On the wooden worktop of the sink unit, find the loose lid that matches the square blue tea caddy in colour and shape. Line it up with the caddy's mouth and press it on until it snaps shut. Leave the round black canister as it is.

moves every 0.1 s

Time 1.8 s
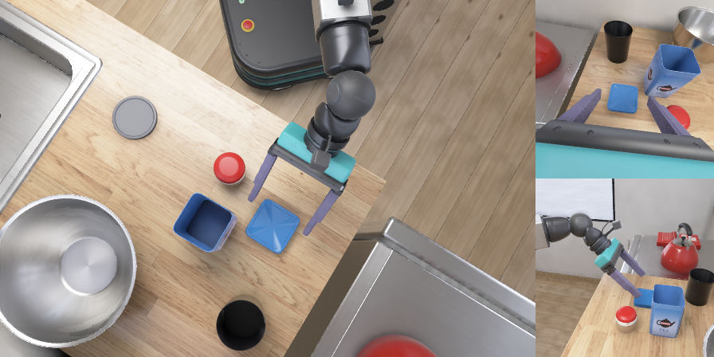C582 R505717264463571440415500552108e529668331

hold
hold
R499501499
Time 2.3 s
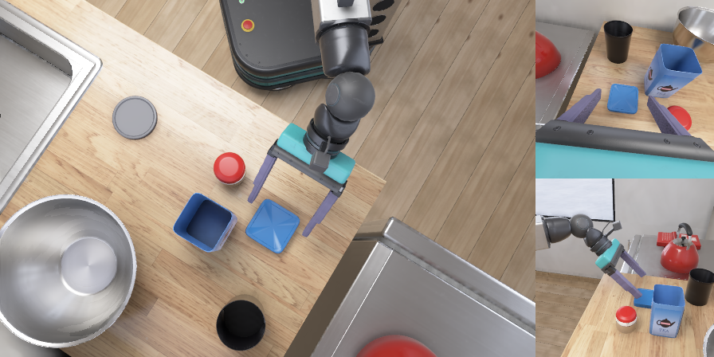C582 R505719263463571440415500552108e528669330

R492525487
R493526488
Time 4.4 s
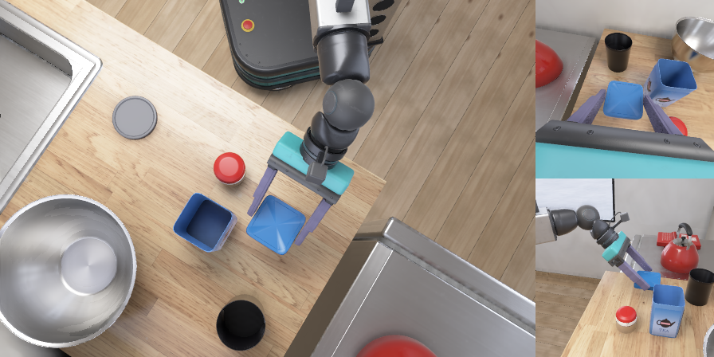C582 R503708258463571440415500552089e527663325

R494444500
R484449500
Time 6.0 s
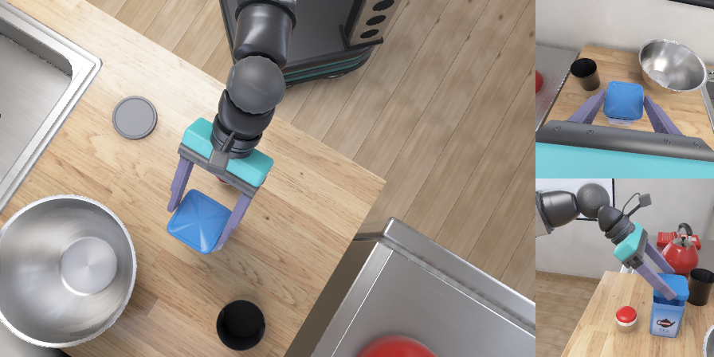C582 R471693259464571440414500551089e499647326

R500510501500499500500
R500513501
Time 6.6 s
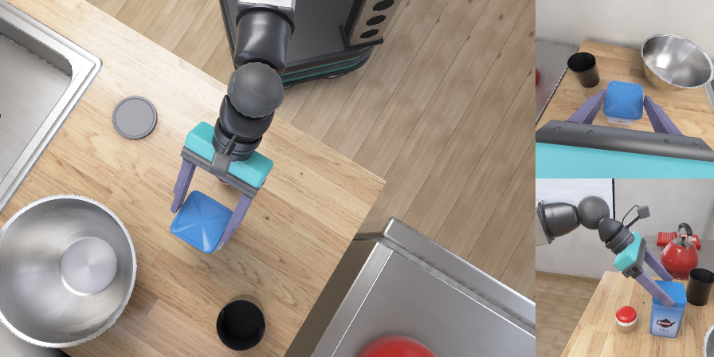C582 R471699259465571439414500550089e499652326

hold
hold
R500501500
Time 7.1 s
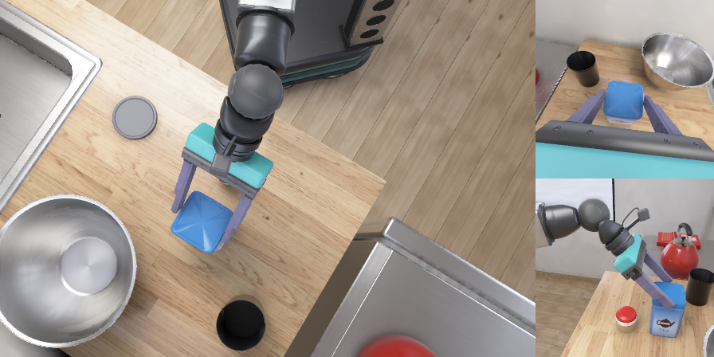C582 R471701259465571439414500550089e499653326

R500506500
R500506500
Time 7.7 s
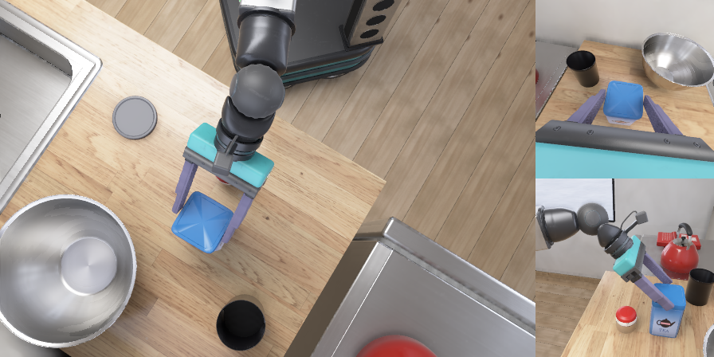C582 R471702259464570438414500550089e499656327

R500516500
R500518500
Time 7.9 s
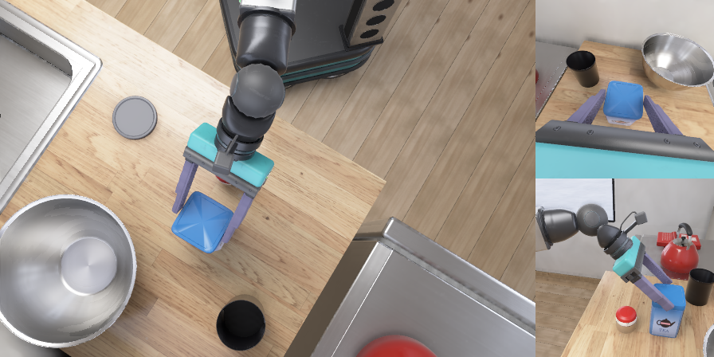C582 R471702259464569438414500550089e499656327

R500521500
R499502498501500499500
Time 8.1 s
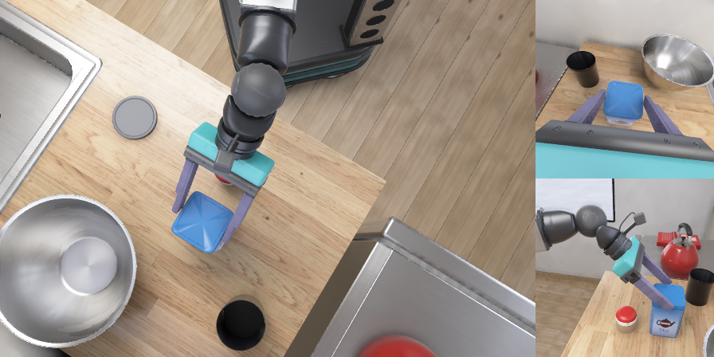C582 R471702259463568437414500550090e500657327

R500501499502500499500
R500500499502500499500
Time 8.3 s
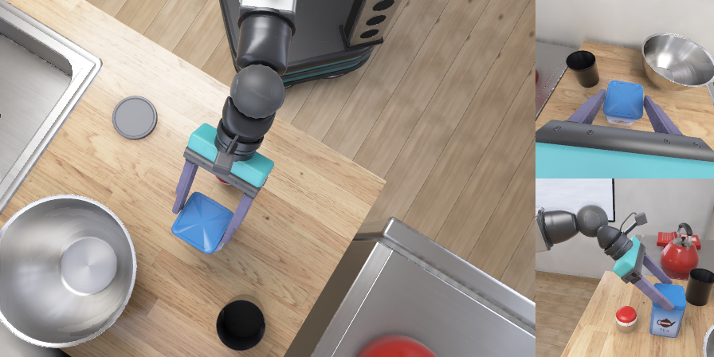C582 R471702258464569438414500550089e499656327

R500501501
hold
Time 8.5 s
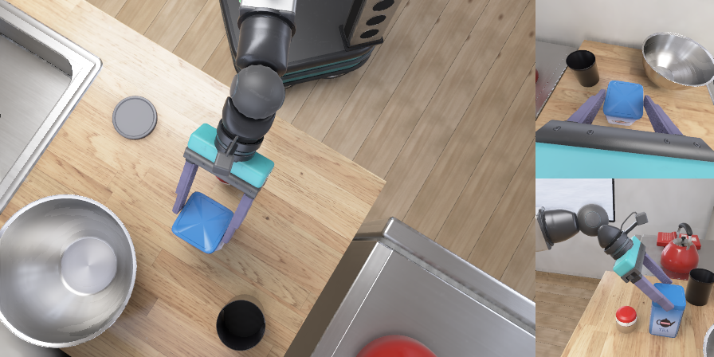C582 R471702259464570438414500550089e499656327

hold
R500501500501500499519
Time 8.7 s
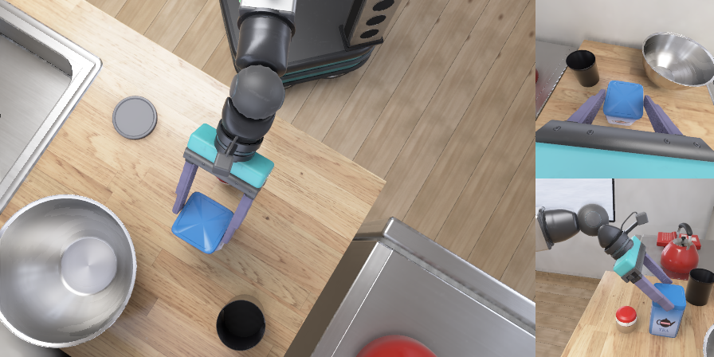C582 R471702259464570438414500550089e499656327

R500501501
hold
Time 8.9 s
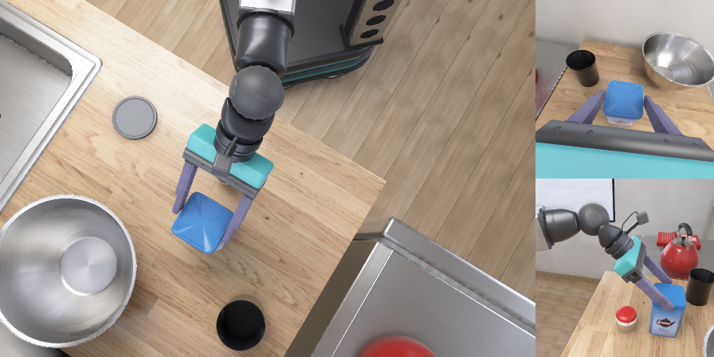C582 R471702259464570438414500550089e499655326

hold
hold
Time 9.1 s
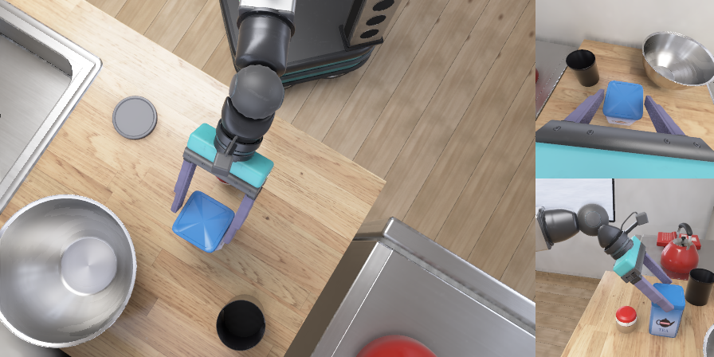C582 R471702259464570438414500550106e499655327

hold
R500498500
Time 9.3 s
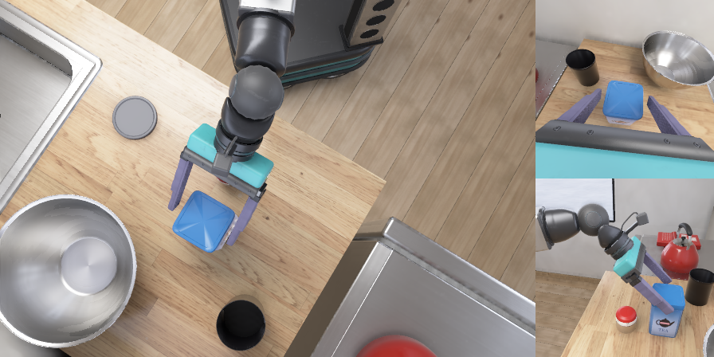C582 R471702259465571439414500550108e499655327

R501490503
R504481507
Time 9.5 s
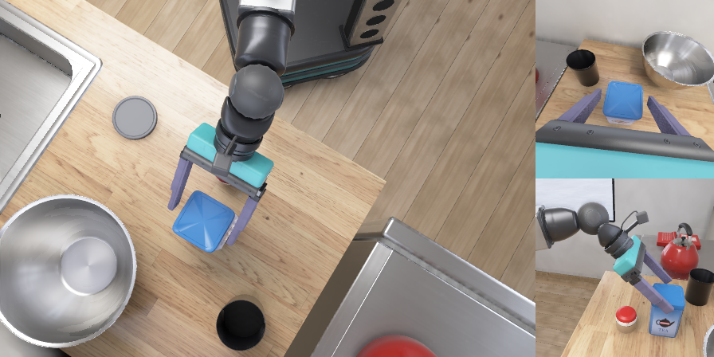C582 R471701259465571439414500550108e499654327

R508473514
R511469520
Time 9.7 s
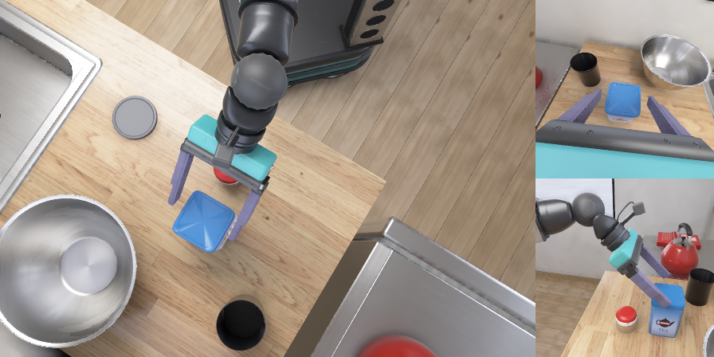C582 R473695262465571439414500550108e500649329

R514470525
R515474525
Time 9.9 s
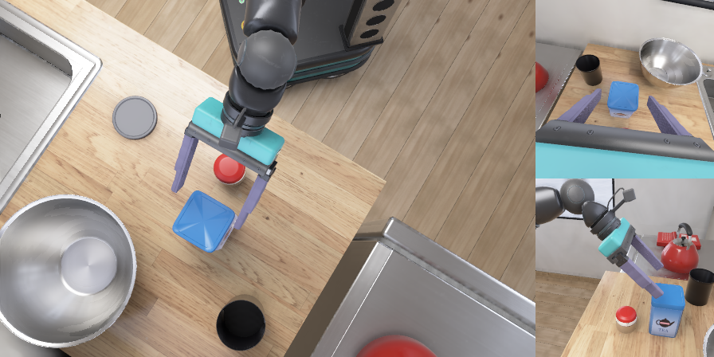C582 R476689267465571439414501550108e503644334

R512480521
R508486516
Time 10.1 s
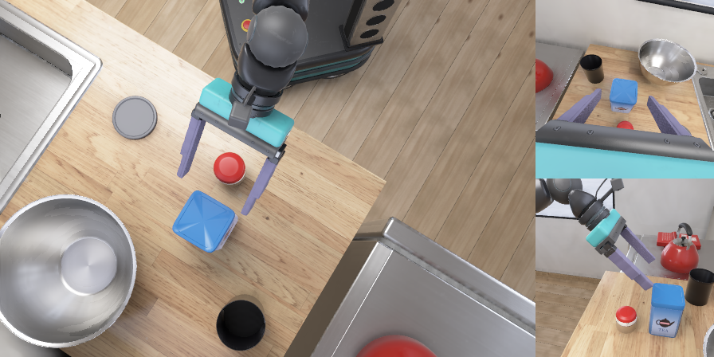C582 R479684272465571439414500550108e506640339

R504493508
hold
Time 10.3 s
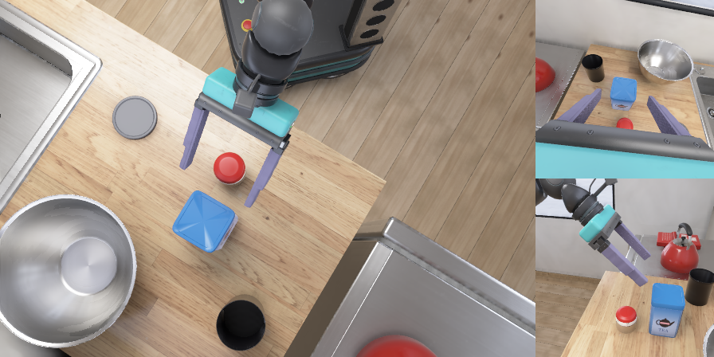C582 R480682274465571439414500550108e506639341

R500500500
R500500500
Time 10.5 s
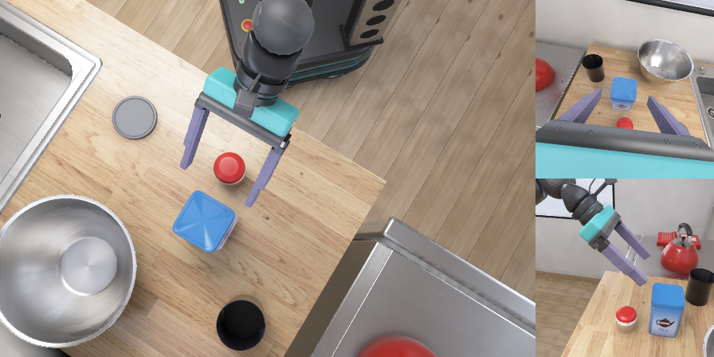C582 R480682274465571439414500550108e507639341

hold
hold
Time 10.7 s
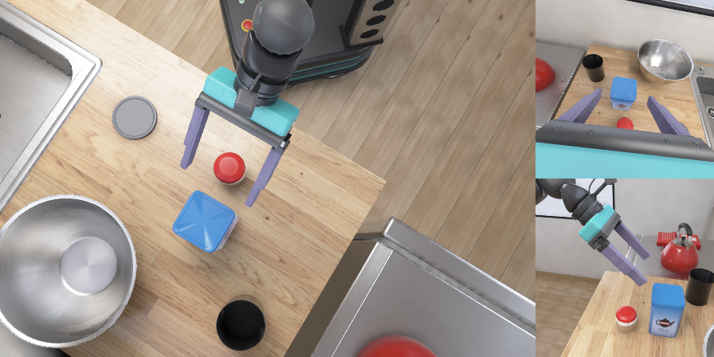C582 R480682274465571439414500550108e507639341

hold
hold
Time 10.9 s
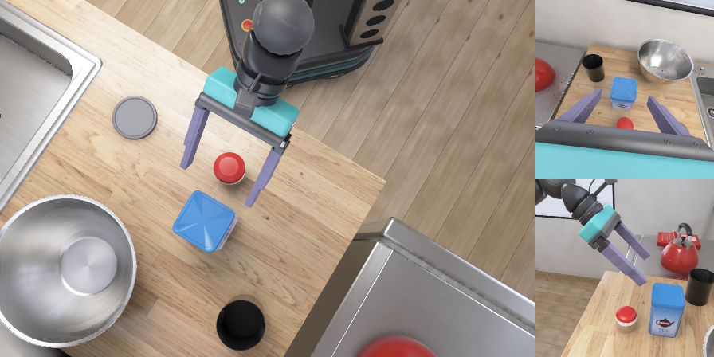C582 R480682274465571439414500550108e507639341

hold
hold
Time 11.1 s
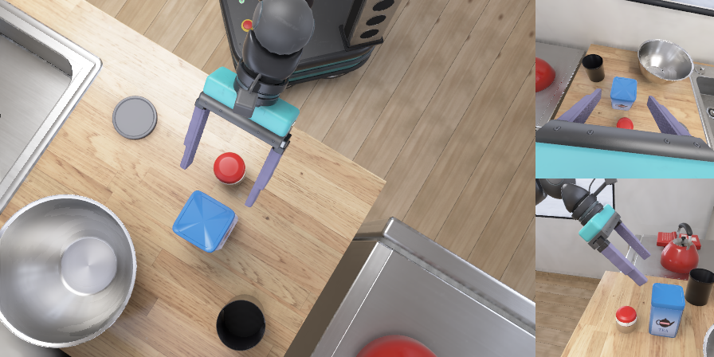C582 R480682274465571439414500550108e507639341

done
